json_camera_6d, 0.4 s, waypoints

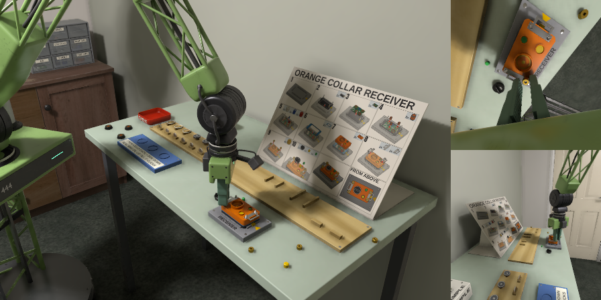R -4 128 950, 1 89 46, -14 45 -88, 16. Camera 1410, -1 -89 -46
{"arm": {"position": [-0.004, 0.128, 0.950], "rotation": [0.990, 0.052, -0.130, -0.139, 0.454, -0.880], "gripper": 0.016}}

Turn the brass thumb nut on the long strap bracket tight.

{"arm": {"position": [-0.004, 0.124, 0.948], "rotation": [0.918, -0.193, 0.346, 0.396, 0.414, -0.820], "gripper": 0.016}}
